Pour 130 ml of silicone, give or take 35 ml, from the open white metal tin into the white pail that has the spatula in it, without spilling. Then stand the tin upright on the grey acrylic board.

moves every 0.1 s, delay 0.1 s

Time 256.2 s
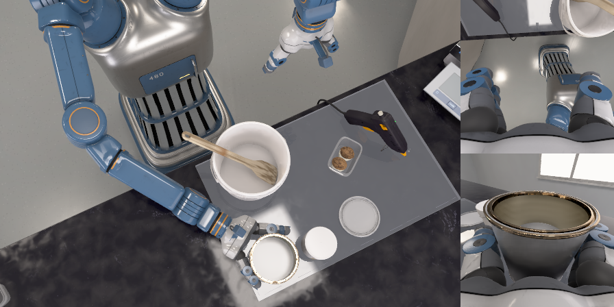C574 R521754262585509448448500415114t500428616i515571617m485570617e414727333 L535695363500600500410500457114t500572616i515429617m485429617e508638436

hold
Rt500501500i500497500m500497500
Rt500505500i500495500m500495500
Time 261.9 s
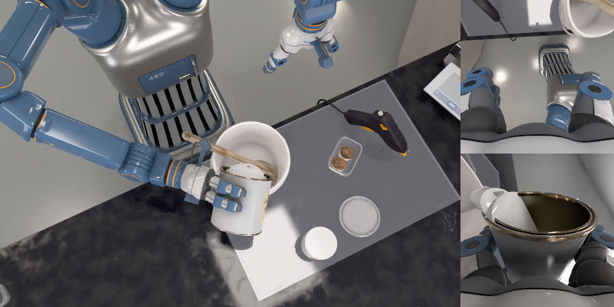C574 R502715293596503473492408461101t500438617i514562618m484562618e384682336 L536695363500600500410500457114t500572616i515429617m485429617e508638436

R499498501498500500500
hold
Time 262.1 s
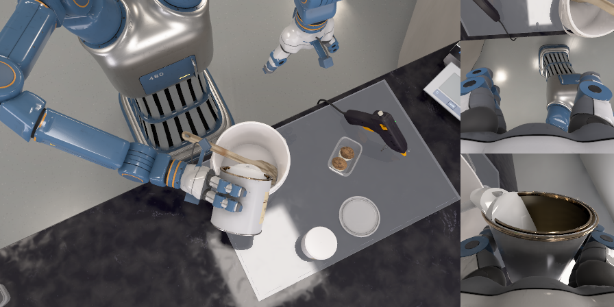C574 R502715293596503473492408463101t500438617i514562618m484562618e385682336 L535695363500600500410500457114t500572616i515429617m485429617e508638436

hold
hold
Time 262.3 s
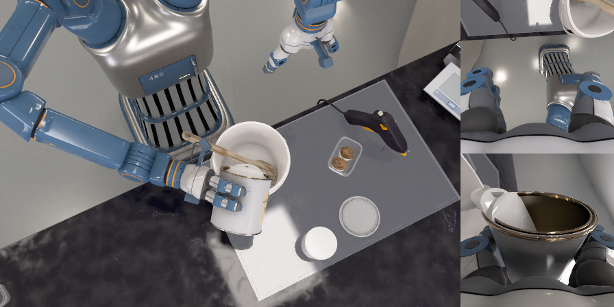C574 R502715293596503473493407463101t500438617i514562618m484562618e385682336 L535695363500600500410500457114t500572616i515429617m485429617e508638436

hold
R500498501
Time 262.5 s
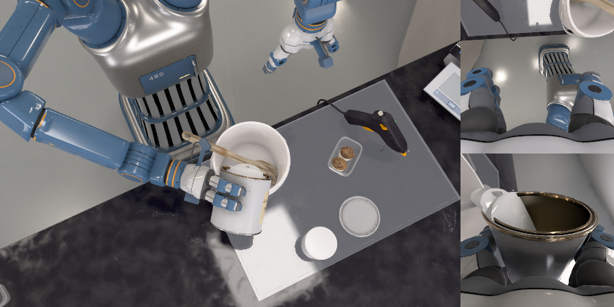C574 R502715293596503473493407463101t500438617i514562618m484562618e385682336 L535695363500600500410500457114t500572616i515429617m485429617e508638436

R500497501
hold
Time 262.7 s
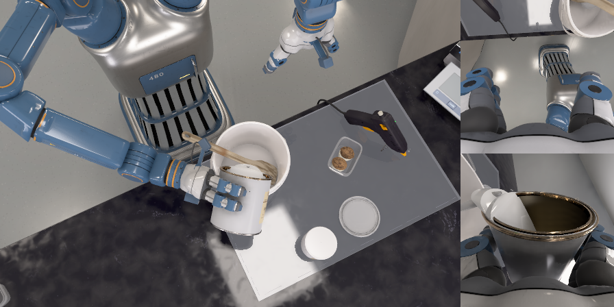C574 R502715293596503473493407463101t500438617i514562618m484562618e385682336 L535695363500600500410500457114t500572616i515429617m485429617e508638436

R499498501
hold
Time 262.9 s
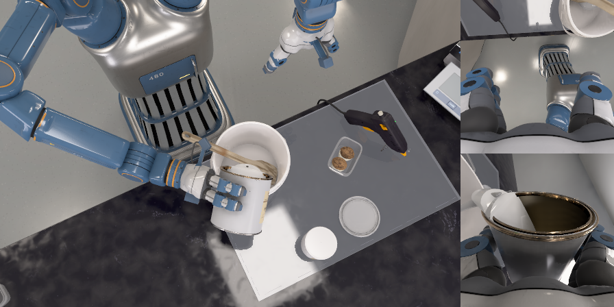C574 R502715293596503473493407463101t500438617i514562618m484562618e385682337 L535695363500600500410500457114t500572616i515429617m485429617e508638436

hold
hold
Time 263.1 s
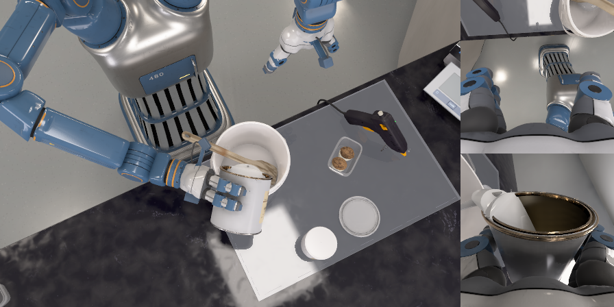C574 R502715293596503473493407463101t500438617i514562618m484562618e384682337 L535695363500600500410500457114t500572616i515429617m485429617e508638436

R500498501498500501500
R500498502497500501500
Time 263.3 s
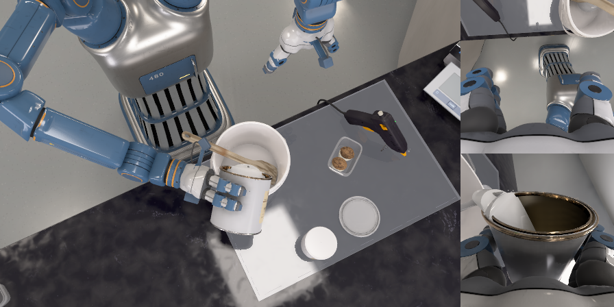C574 R502715293596503473493407463101t500438617i514562618m484562618e384682337 L535695363500600500410500457114t500572616i515429617m485429617e508638436

R500497502497500500500
R500498501497500500500
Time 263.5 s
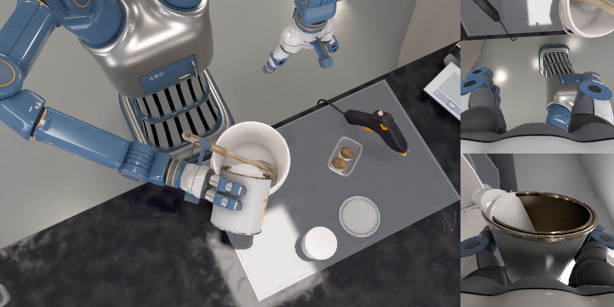C574 R502714293596503473493406466101t500438617i514562618m484562618e385681337 L535695363500600500410500457114t500572616i515429617m485429617e508638436

R499499500500500500500
R499500500504500499500
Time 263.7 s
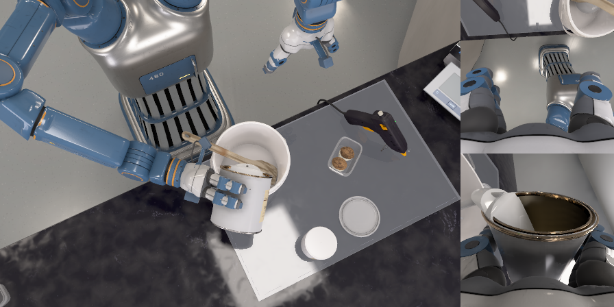C574 R502714293596503473493406467101t500438617i514562618m484562618e385681337 L535695363500600500410500457114t500572616i515429617m485429617e508638436

R499501499507500498500
R499501499509500498500
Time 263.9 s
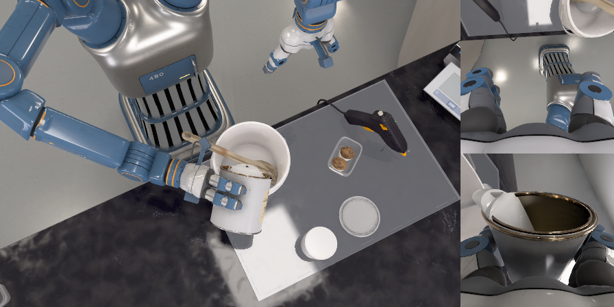C574 R502715293596503473493407463101t500438617i514562618m484562618e384682336 L535695363500600500410500457114t500572616i515429617m485429617e508638436

R499501499510500498500
R500502499510500498500
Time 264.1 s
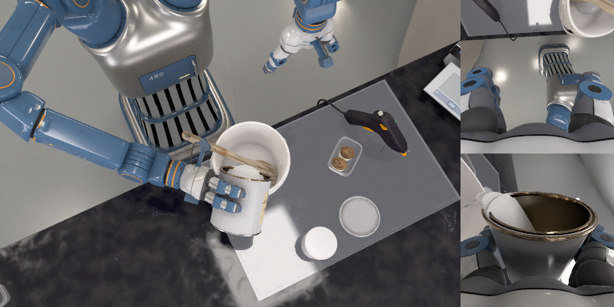C574 R502715293596504473491410458101t500438617i514562618m484562618e384683336 L535695363500600500410500457114t500572616i515429617m485429617e508638436

R500501499509500498500
R499500499509500498500
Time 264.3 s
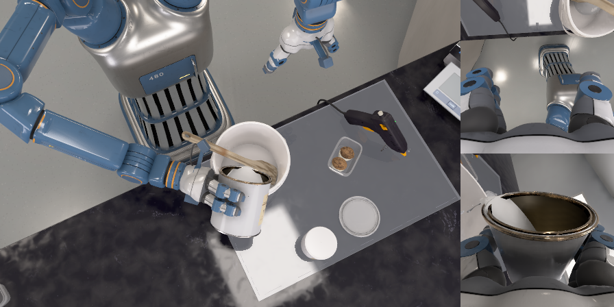C574 R502716292596504473490414451101t500438617i514562618m484562618e384684336 L535695363500600500410500457114t500572616i515429617m485429617e508638436

R499500500508500498500
R499499500506500498500
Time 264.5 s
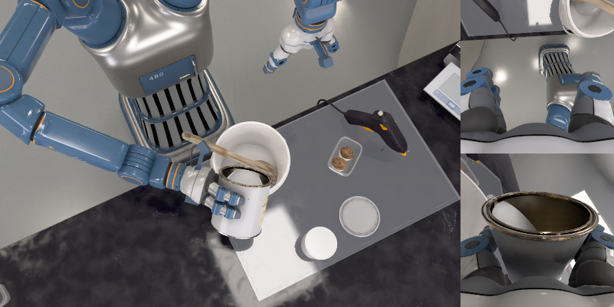C574 R501716292596505474489418443101t500438617i514562618m484562618e383686335 L536695363500600500410500457114t500572616i515429617m485429617e508638436

R500498500503500499500
R500499501
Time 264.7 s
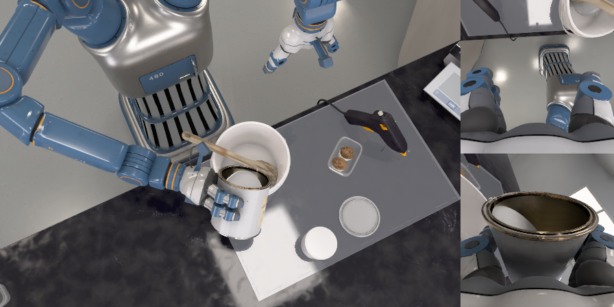C574 R501716292596505474488421440101t500438617i514562618m484562618e383686335 L535695363500600500410500457114t500572616i515429617m485429617e508638436

hold
hold
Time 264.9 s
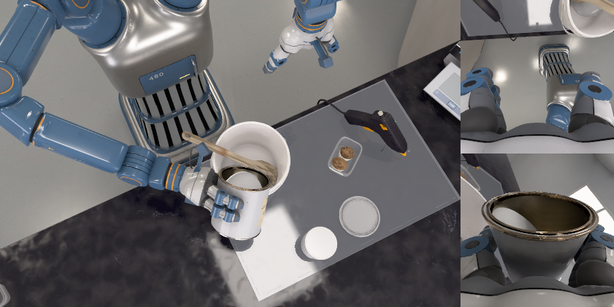C574 R502716292596505474488421440101t500438617i514562618m484562618e383686335 L535695363500600500410500457114t500572616i515429617m485429617e508638436

R501499495503501499500
R504500489506503497500
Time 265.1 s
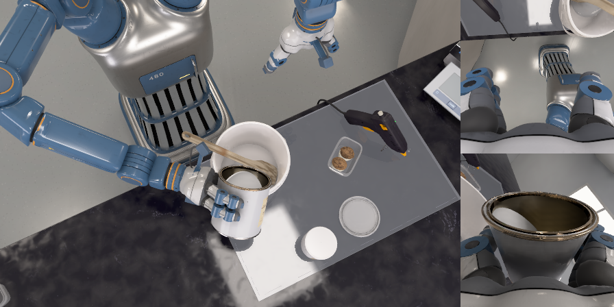C574 R502716292596505474488421440101t500438617i514562618m484562618e383686335 L535695363500600500410500457114t500572616i515429617m485429617e508638436

R507502484509504496500
R509504480512505495500
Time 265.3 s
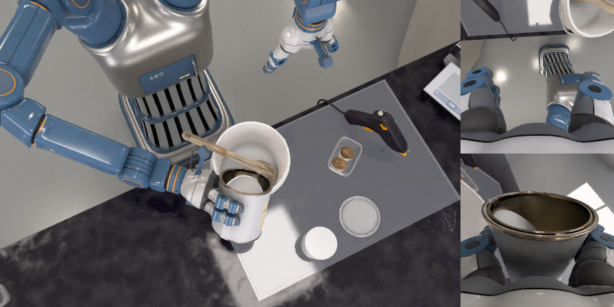C574 R502717289596505472485425436101t500438617i514562618m484562618e384688335 L535695363500600500410500457114t500572616i515429617m485429617e508638436

R509507478514506494500
R510509478515506494500
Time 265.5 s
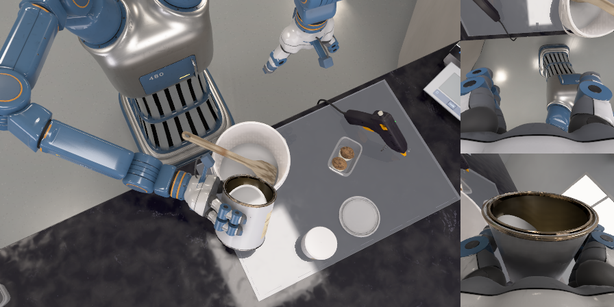C574 R504718285595504469480431430101t500438617i514562618m484562618e386691333 L536695363500600500410500457114t500572616i515429617m485429617e508638436

R511511479515506494500
R511513480515506494500
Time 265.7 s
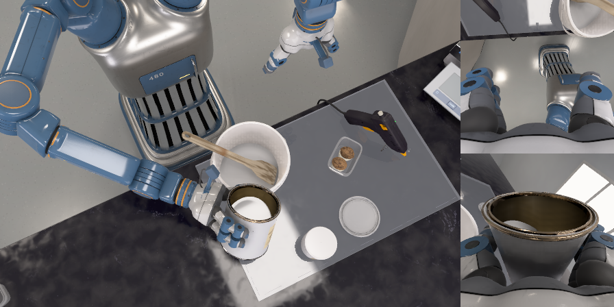C574 R507720280594504465474441424101t500438617i514562618m484562618e390695332 L535695363500600500410500457114t500572616i515429617m485429617e508638436

R512517481515506494500
R512520482515506493500
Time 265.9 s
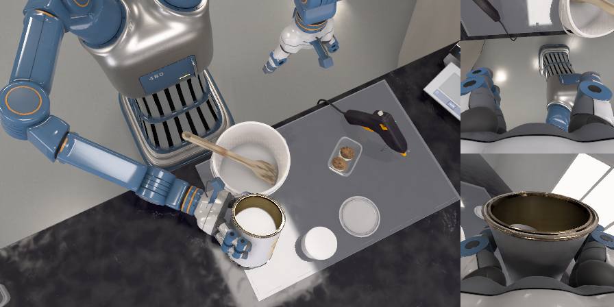C574 R510723275592504462468452418101t500438617i514562618m484562618e393700331 L535695363500600500410500457114t500572616i515429617m485429617e508638436

R513525484515506493500
R514529485514506494500
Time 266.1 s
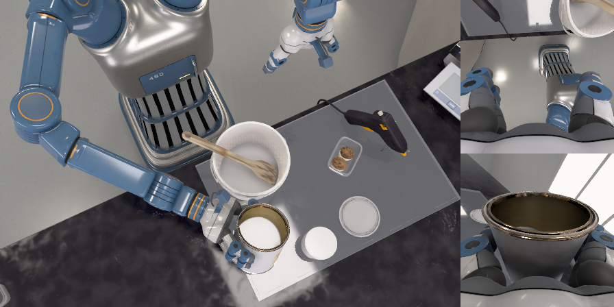C574 R512728271591504458462463415101t500438617i514562618m484562618e398705330 L535695363500600500410500457114t500572616i515429617m485429617e508638436

R515533487514506494500
R514536489514506494500
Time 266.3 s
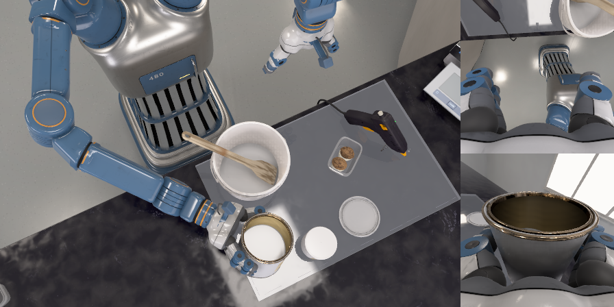C574 R515735268589505455457475413101t500438617i514562618m484562618e403712330 L535695363500600500410500457114t500572616i515429617m485429617e508638436

R512534493512505495500
R510528495510504496500
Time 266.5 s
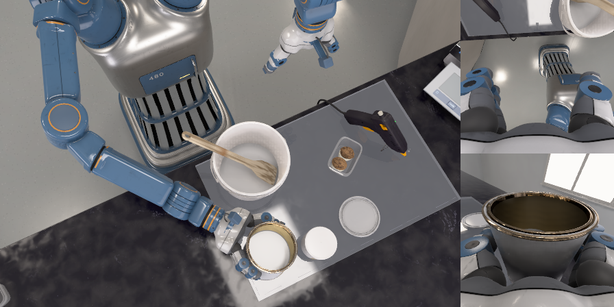C574 R519743265587506451452487413101t500438617i514562618m484562618e408719331 L536695363500600500410500457114t500572616i515429617m485429617e508638436

R507519497507503498500
R504512499504502499500
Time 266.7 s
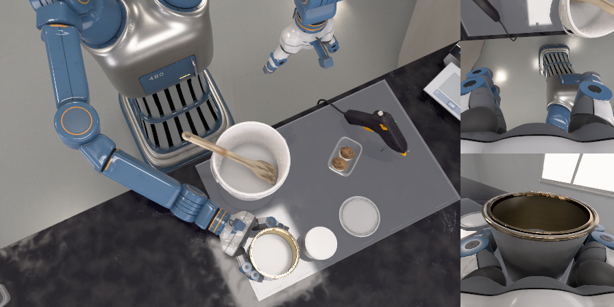C574 R521750264586508449449495414101t500438617i514562618m484562618e412724333 L536695363500600500410500457114t500572616i515429617m485429617e508638436

R501504500
hold
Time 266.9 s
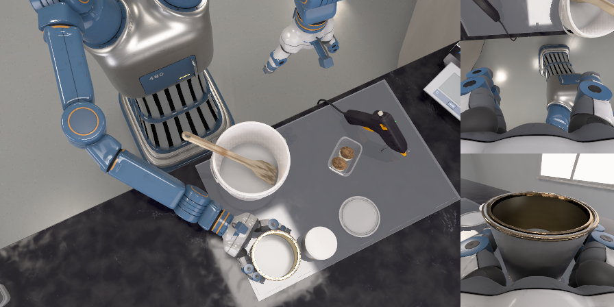C574 R522753263585509448448499415101t500438617i514562618m484562618e414726333 L536695363500600500410500457114t500572616i515429617m485429617e508638436

R500499500
hold
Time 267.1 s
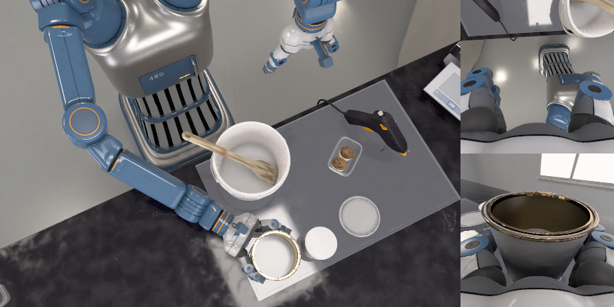C574 R522753264585509448448499415101t500438617i514563618m484562618e414727333 L535695363500600500410500457114t500572616i515429617m485429617e508638436

hold
R500500501t500520502i501483502m501483502
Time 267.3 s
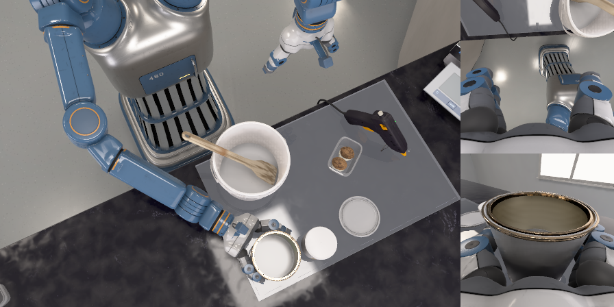C574 R522753263585509448448499415101t500438617i514563618m484562618e415727333 L535695363500600500410500457114t500572616i515429617m485429617e508638436

Rt500507501i500494501m500494501
Rt500499500i500501500m500501500
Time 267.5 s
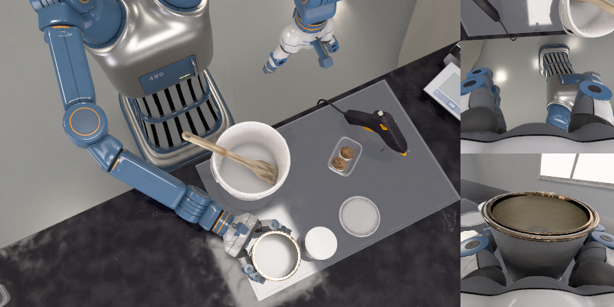C574 R522753263585509448448499415101t500438617i514563618m484562618e415727333 L535695363500600500410500457114t500572616i515429617m485429617e508638436

Rt500499500
Rt500498501i500501501m500501501
